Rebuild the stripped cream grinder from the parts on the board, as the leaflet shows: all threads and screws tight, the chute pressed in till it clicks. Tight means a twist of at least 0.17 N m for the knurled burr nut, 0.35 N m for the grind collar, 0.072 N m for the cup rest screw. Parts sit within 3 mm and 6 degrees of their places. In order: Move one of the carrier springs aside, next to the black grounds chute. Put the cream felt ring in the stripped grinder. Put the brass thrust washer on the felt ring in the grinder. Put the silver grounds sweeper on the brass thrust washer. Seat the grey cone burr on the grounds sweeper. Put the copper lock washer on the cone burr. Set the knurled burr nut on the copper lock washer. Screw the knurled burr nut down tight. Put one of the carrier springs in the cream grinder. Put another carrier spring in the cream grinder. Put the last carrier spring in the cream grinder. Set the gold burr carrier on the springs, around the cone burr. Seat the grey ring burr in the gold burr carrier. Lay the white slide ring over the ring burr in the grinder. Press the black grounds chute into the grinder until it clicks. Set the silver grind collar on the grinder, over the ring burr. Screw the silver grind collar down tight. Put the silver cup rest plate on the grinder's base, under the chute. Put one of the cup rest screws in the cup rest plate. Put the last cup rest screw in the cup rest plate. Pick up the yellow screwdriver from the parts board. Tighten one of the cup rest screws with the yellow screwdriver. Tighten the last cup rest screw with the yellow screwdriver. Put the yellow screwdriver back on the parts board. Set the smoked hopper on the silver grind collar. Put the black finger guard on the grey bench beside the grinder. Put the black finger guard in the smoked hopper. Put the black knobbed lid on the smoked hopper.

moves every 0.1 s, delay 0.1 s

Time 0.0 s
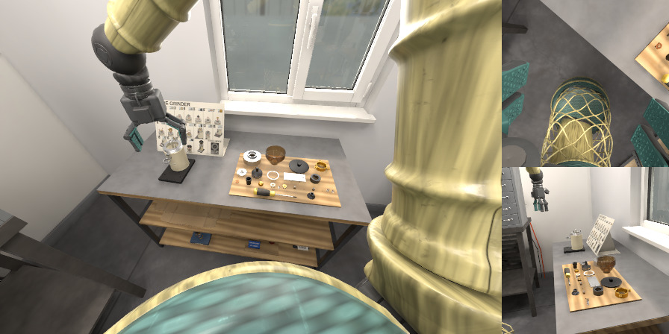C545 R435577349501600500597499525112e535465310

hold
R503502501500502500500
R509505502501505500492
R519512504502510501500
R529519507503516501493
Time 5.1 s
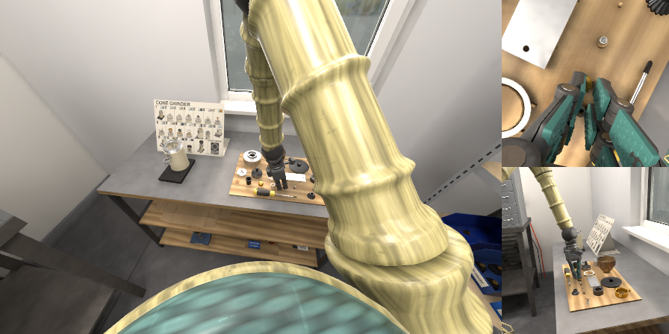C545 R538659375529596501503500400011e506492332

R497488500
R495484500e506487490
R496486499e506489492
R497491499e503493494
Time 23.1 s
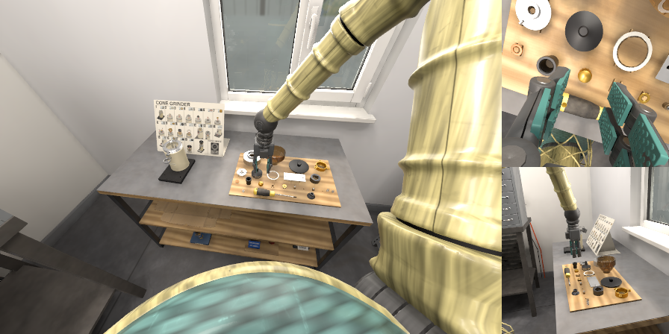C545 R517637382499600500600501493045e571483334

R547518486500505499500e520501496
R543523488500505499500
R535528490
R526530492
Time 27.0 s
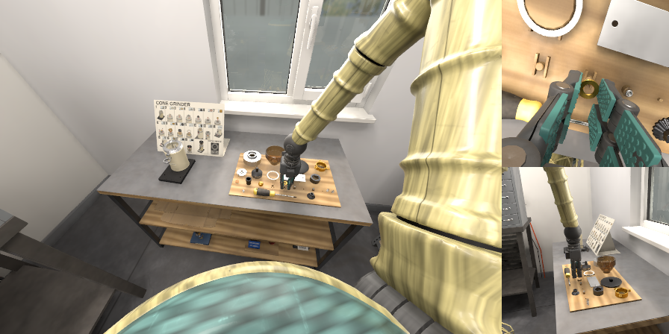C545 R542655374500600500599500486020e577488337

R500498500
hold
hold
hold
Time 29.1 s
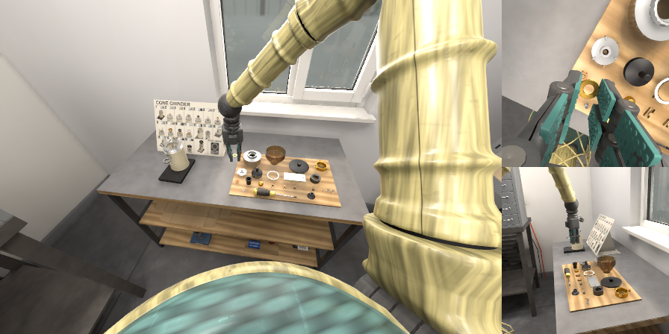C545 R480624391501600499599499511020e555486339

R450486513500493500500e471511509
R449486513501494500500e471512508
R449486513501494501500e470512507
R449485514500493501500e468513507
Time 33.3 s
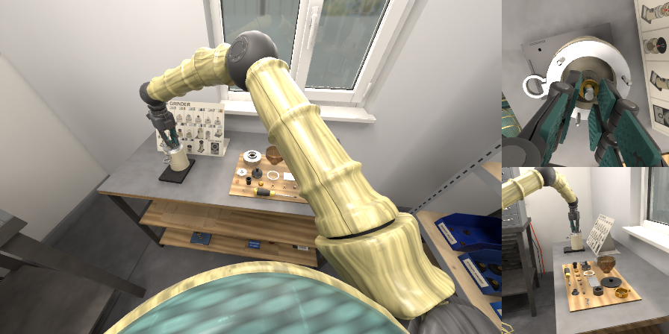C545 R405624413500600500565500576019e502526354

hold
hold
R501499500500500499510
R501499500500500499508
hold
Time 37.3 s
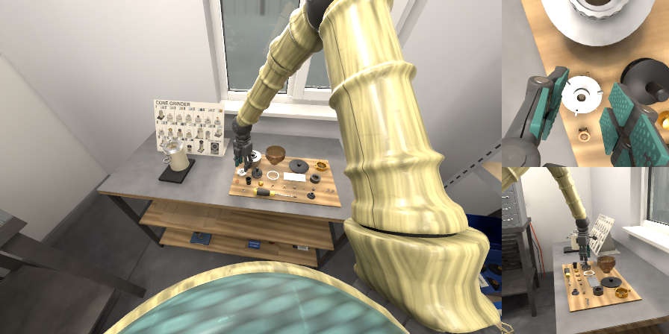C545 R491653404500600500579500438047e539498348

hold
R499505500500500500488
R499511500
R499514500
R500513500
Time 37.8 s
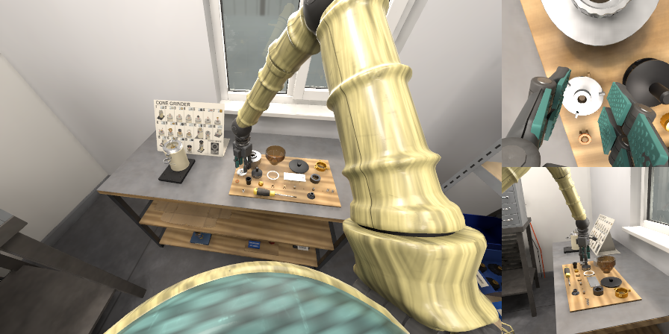C545 R491655404500600500579500438035e538500349

R500510500
R500506500
hold
hold
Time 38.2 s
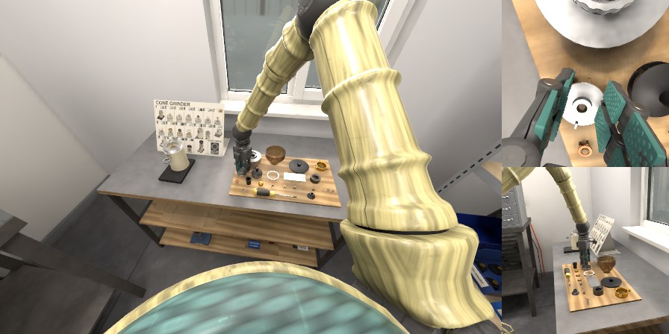C545 R491660404500600500579500438035e536503351

R500500500500500500482
hold
hold
hold
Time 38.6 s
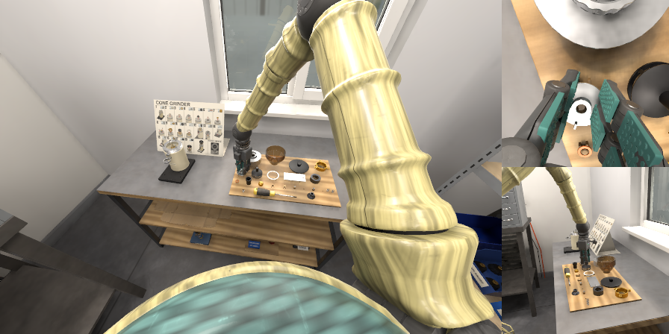C545 R491660404500600500579500438021e536503351

R500498500
R500495500
R500490500
R500485499e507491495
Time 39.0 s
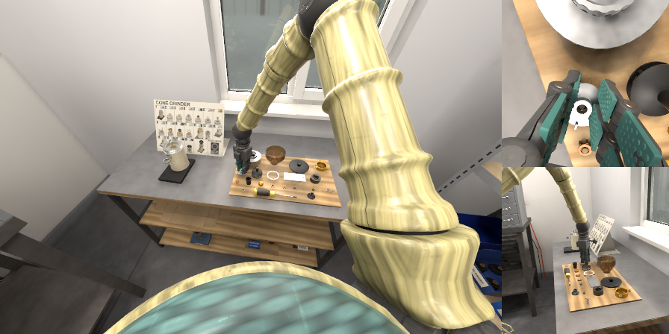C545 R491658404500600500579500438021e536502350

R500484499e508491495
R500488499
R499493500
R499497500
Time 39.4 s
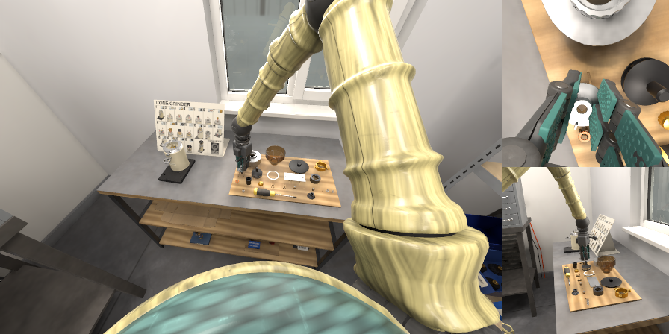C545 R491652404500600500579500438021e539498348

hold
hold
R497494500
R494487500
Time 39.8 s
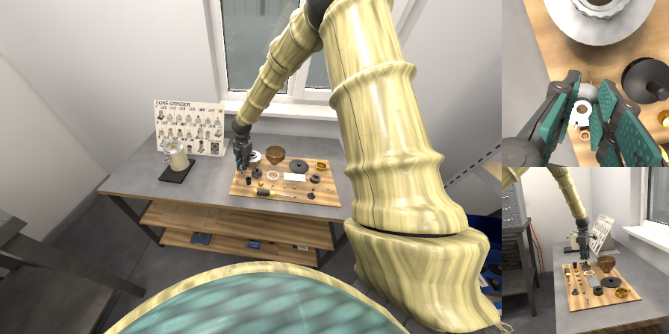C545 R491652404500600500579500438021e539498348

R486477501
R479469503
R470465505e492489489
R463466506500499500500e489493491
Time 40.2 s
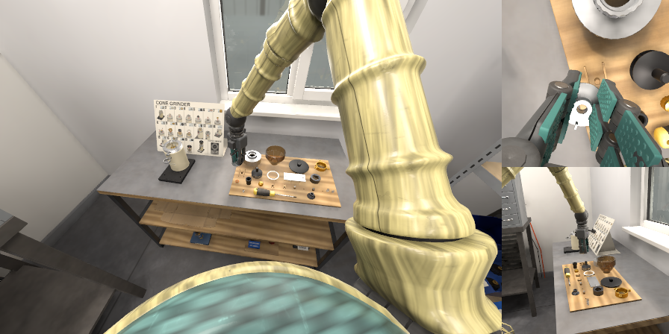C545 R482639405500600500579500438021e537493344

R459468507e483496493
R456470506500499500500e480498494
R455472506500499500500e478500496
R455473507500499500500e477502496
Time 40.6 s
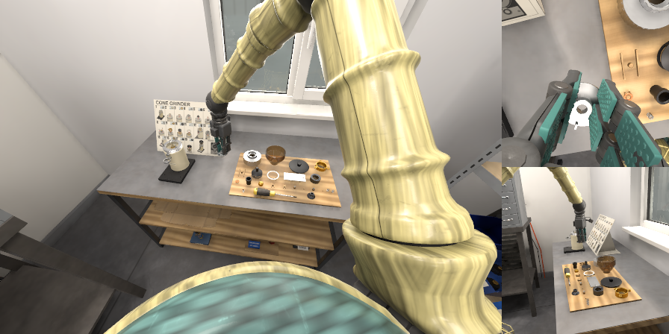C545 R463626408501600500580500440021e528492341

R455474507500499500500e476504497
R454475507500499500500e475506497
R453477507e473509498
R451481507500499500500e471512499
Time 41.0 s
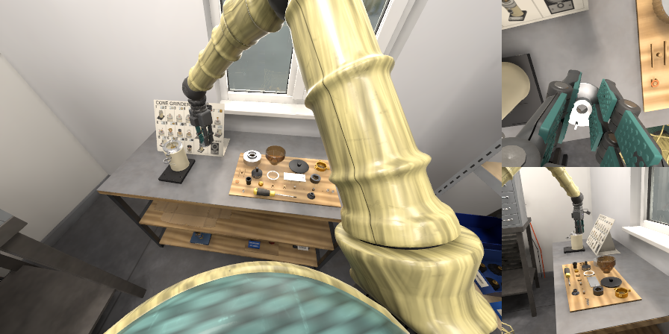C545 R443615412501600500581499441021e517494339

R450486507e469516501
R450490508501499500500e467520502
R448495508
R449499508501499501500
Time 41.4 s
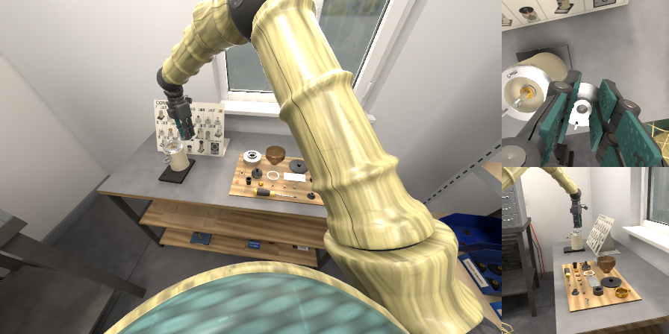C545 R421610415502600500581499442021e502504340

R454504507
R462509506
R476512504500499500500
R490512502
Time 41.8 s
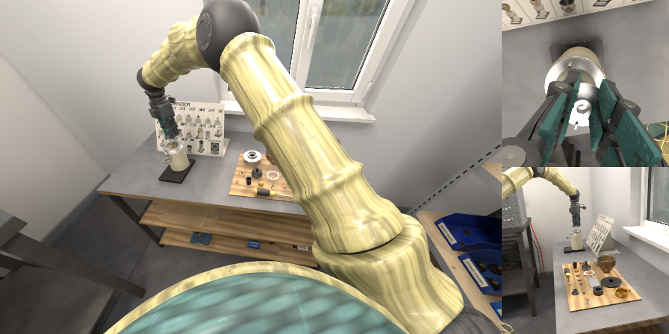C545 R406613417501600500582499443021e491514341

R498507501
hold
hold
hold
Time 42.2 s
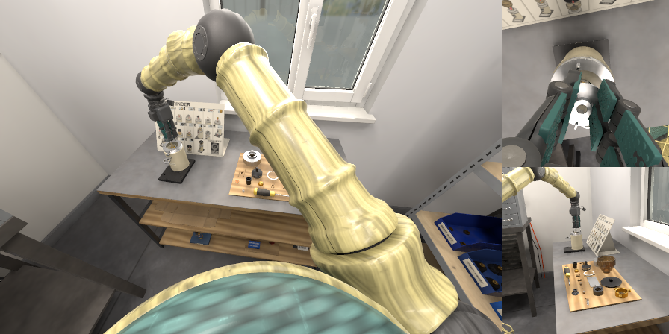C545 R404615418501600500582499443021e488517342

R500502500
R501505500
R500505500501493500500
R499503501501485500500
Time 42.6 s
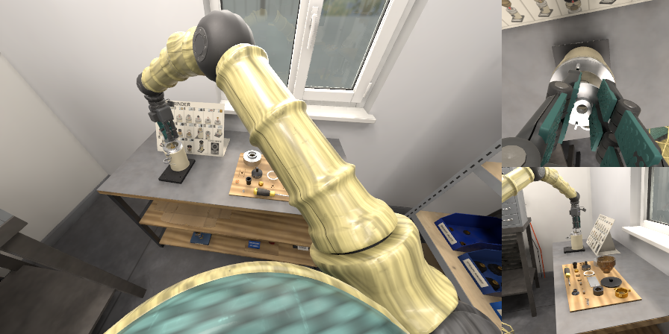C545 R404617418501600500584499446021e488518342

R498502501500482500500e507507508
R498502500499482500500
R499502501500482500500
R498502501500483501500
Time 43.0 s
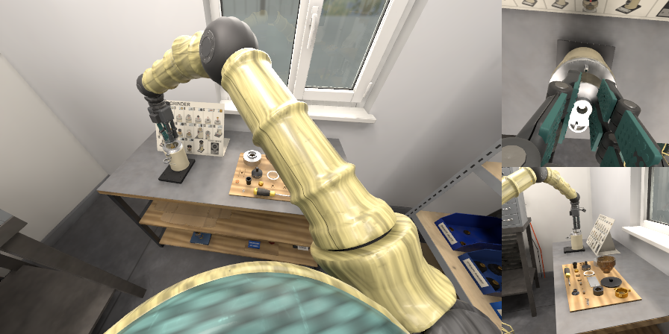C545 R404618418501600500595499468021e490520344

R499505500500489500500
R500508500500496500500
R500510499
R500511499
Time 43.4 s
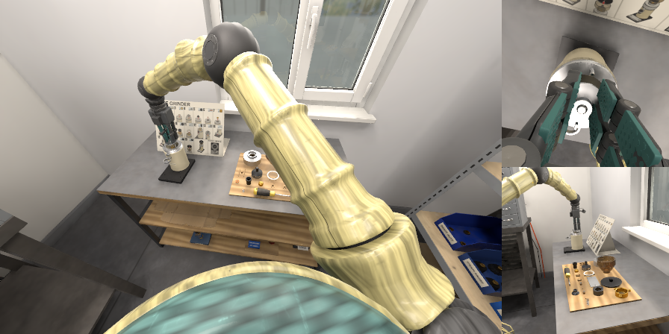C545 R403621418500600500598500481021e491522346

R500511500
R500509500
R500505500
hold
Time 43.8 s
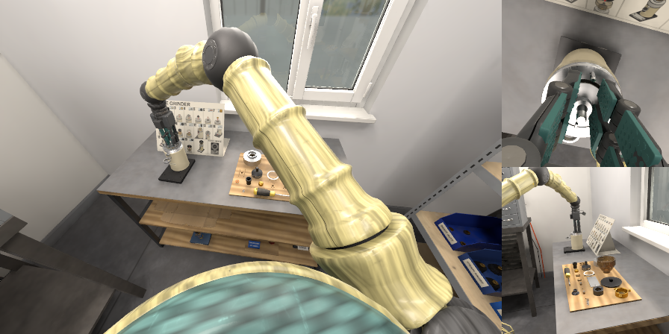C545 R403625418501600500598499481021e490524347

hold
R500500500500500500510
R500500500500500500508
hold
hold
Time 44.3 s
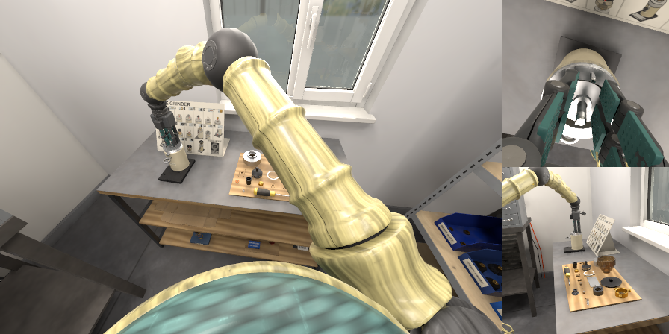C545 R403625418501600500598500481032e490524347

R500498499
R500493500
R501485500
R505472498
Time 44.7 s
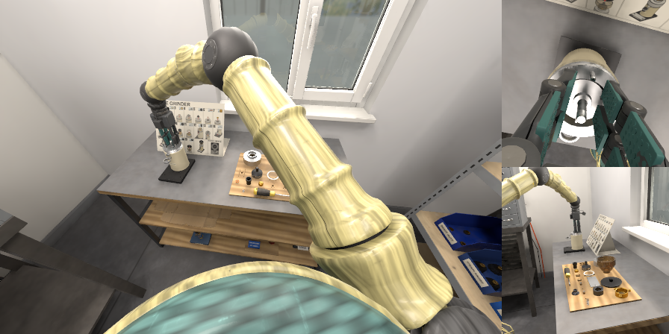C545 R403624418500600500598500481029e490523347

R512464495
R528474490e527466495
R544491485500499500500e539463497
R552503484500499500503e542466497
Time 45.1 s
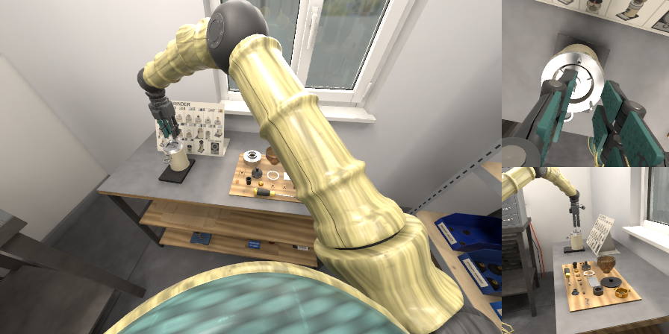C545 R410612416500600501598500481029e497513344

R553508483
R552510482
R552510483
R553510483
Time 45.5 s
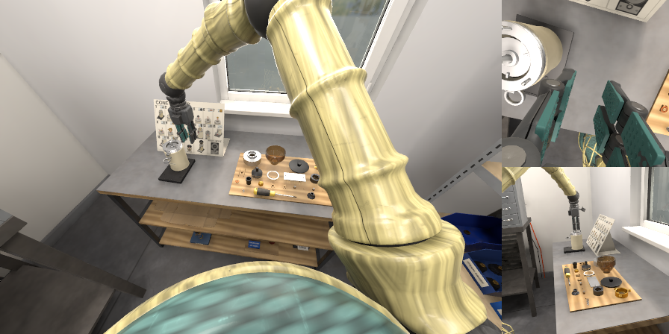C545 R435615408500600501598500482032e518496341

R553511483499499500503e538482497
R553510483e539485498
R552510483e536486495
R552510483499500499500e533487494
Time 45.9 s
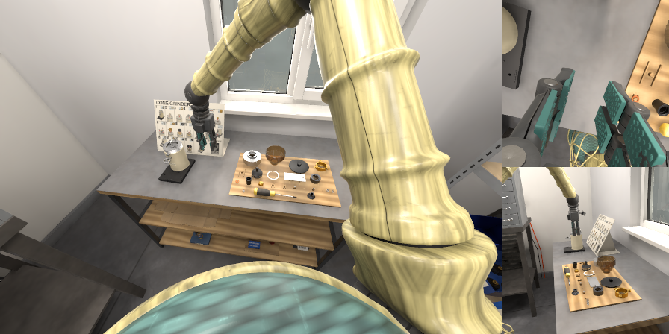C545 R458620400499600501598501483035e534488339

R552510483e533488493
R552510483499499499500e533489493
R552510483500499499503e533490492
R552510484e533490491
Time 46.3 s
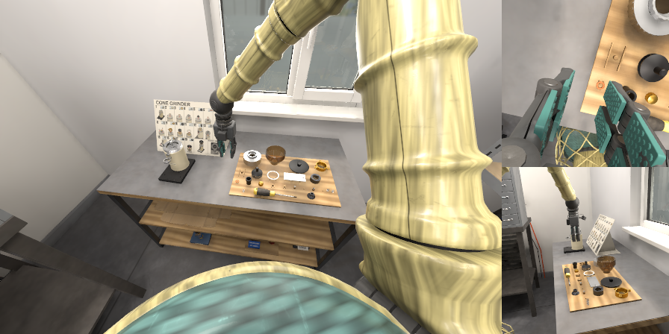C545 R478624394500600500599500483035e546484336

R552510483e532492491
R552510483499499500500e532493490
R552510483499499500503e531494490
R552510484e531495490
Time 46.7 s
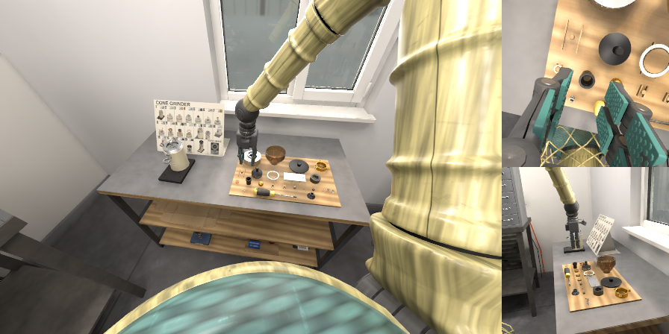C545 R500628386499600501599501484038e560480332

R552510484500500499500e531496490
R552510483e530496489
R552510483e530497488
R552509484
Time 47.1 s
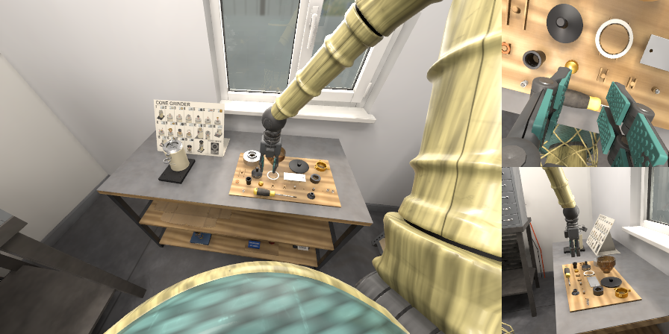C545 R523633379499600500599501485041e575479327

R552510484500499499503
R552510483
R552511483499499499504e531502487
R551514484e531504490
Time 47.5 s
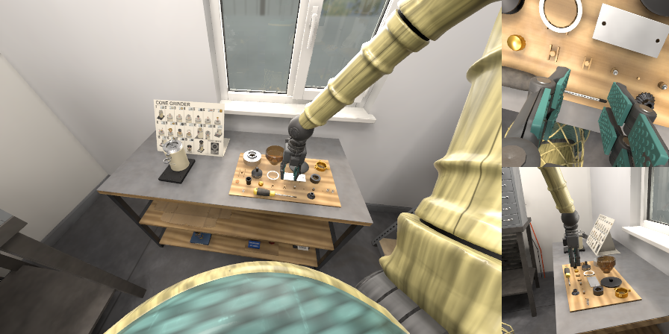C545 R549638371499600501599501486045e592478320

R549518485500500499500e524505494
R541522487e514507501
R532524489e506509508
R521521494
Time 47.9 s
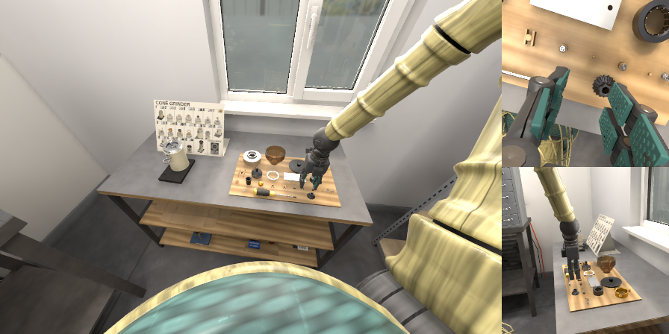C545 R566645365499600500599501486045e600481318

R512515497
R505507499
hold
hold
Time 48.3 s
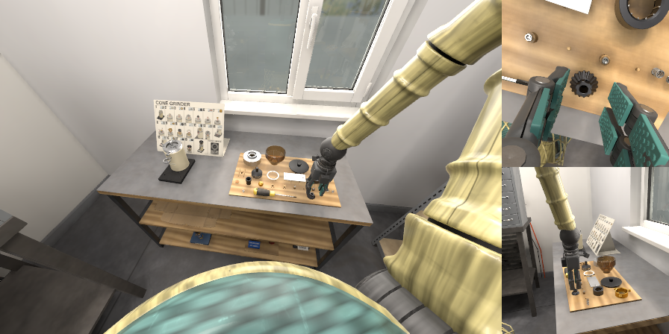C545 R573652363499600500599501486045e600484322

hold
R499506500500500500486
R498511500500500500485
R498514501
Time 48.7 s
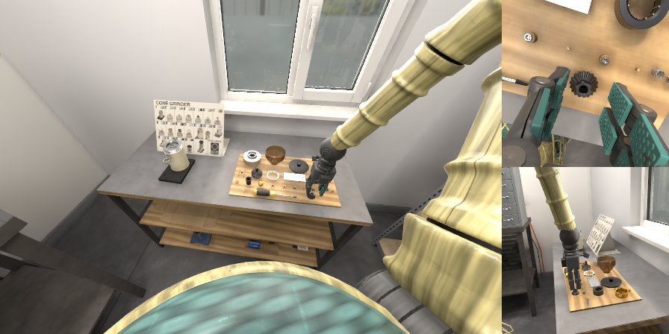C545 R573654363500600500599500486031e598485325

R498514500
R499510500
R500505499
R500502500
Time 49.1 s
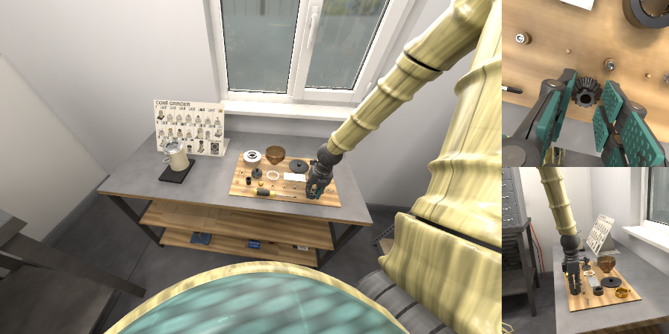C545 R572658363500600500599500486030e594487329

hold
hold
R499499499500500500483
hold
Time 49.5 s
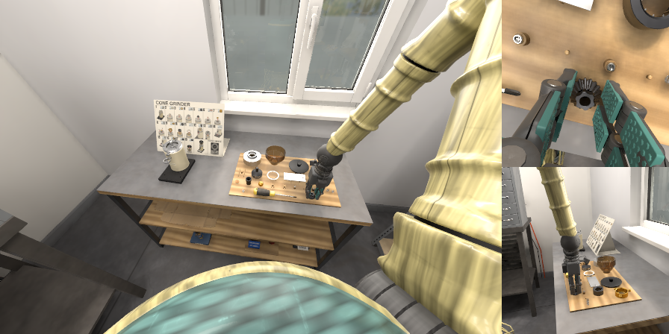C545 R572659363500600500599500486030e594487330

hold
R500500500
hold
R500497500
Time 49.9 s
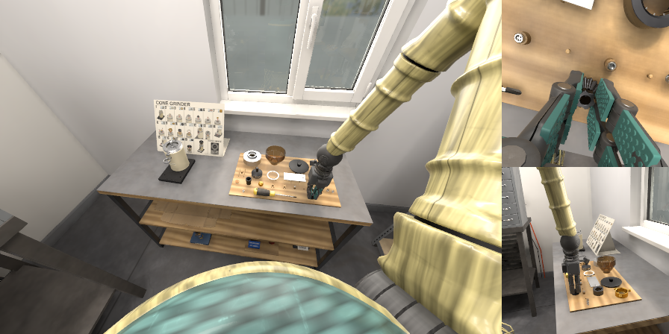C545 R572659363500600500599500486017e594487329

R500492500
R500487500e511494487
R499483500e514493484
R499485499e511494486
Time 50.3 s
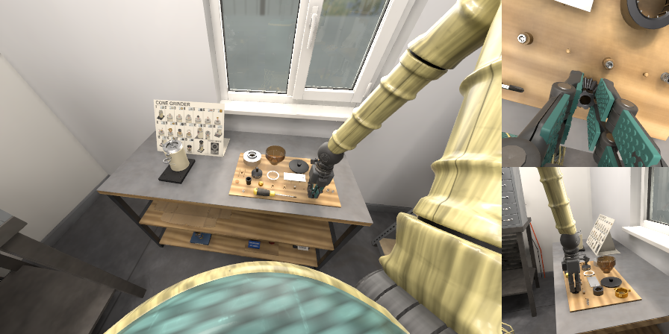C545 R572655363500600500599500486017e598485324

R500490500
R500495500
hold
hold
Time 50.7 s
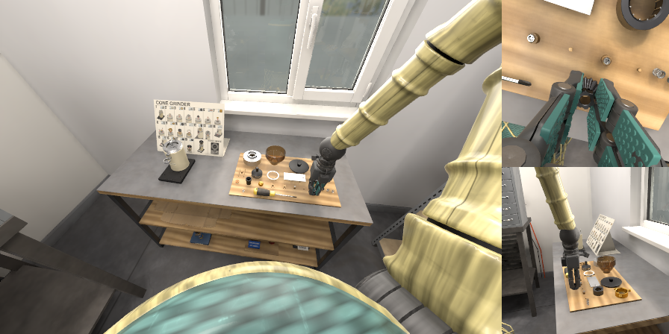C545 R572651363500600500599500486017e600483322

hold
R497494500
R494486502
R486476504
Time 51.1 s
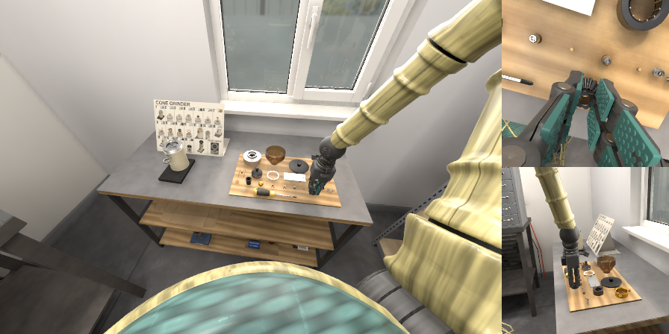C545 R571649363500600500599500486017e600482320

R477469506e502488483
R465469510500498500500e495490489
R457475513500497500500e487493499
R452482515500497500500e480497508
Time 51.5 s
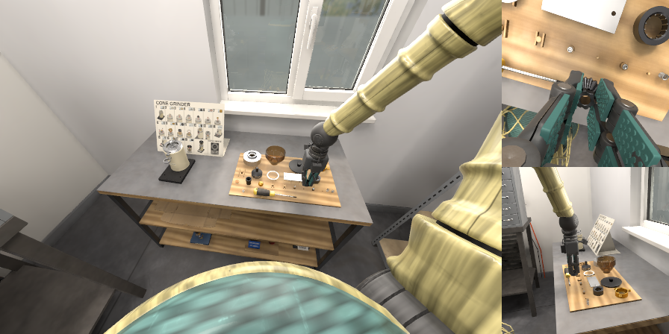C545 R560638367500600500599500488017e599478315

R449487515500497501500
R449488515500496501500
R449488515500496501500
R449488515500497501500e475503513
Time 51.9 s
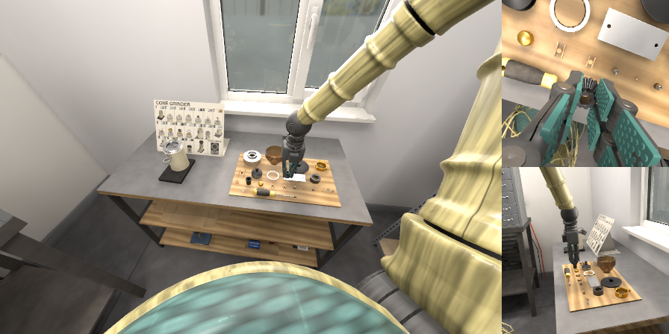C545 R539632373501600500600499493017e588477320

R449489515500497500500e476504513
R449488515500496501500e475504513
R449488515500496501500e473504513
R449488515500497501500e473505513
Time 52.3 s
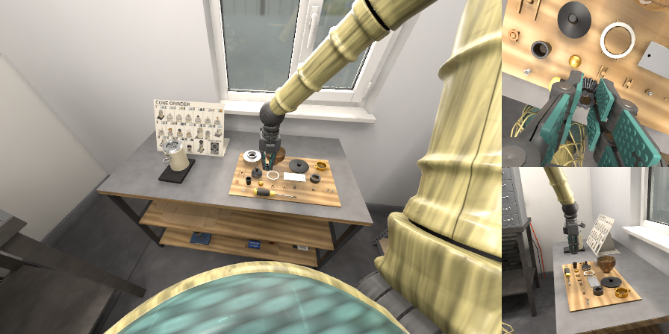C545 R516627380501600500600499498017e576478325

R450489515500497501500e473506513
R450488516501497501500e472506512
R449488515501497500500e471507511
R449488515500497500500
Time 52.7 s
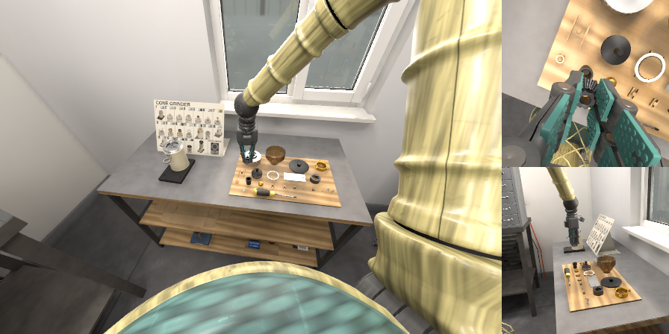C545 R492621388501600500600499503017e560481332

R449489515500497501500
R450489516501496501500
R449488515501496501500
R449488515500497500500e470513510
